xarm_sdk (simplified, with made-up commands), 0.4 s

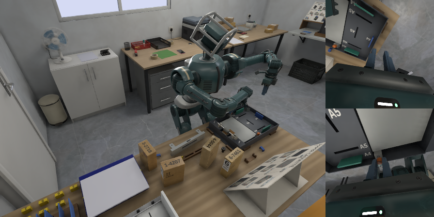R 231 111 858, -30 -1 -95, 1 -100 1, 15. L 298 314 992, 1 1 -100, -28 96 0, 22. Base. Camera 879 -807 1673, -70 38 -61, 49 87 -2
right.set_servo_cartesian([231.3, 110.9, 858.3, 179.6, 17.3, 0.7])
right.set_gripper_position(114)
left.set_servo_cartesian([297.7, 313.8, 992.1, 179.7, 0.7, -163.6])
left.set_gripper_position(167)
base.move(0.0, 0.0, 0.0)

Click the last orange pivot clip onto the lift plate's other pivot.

right.set_servo_cartesian([225.1, 114.0, 850.3, 179.6, 17.3, 0.7])
right.set_gripper_position(0)
left.set_servo_cartesian([297.6, 313.8, 991.9, 179.7, 0.7, -163.6])
base.move(-0.1, -0.1, 0.0)
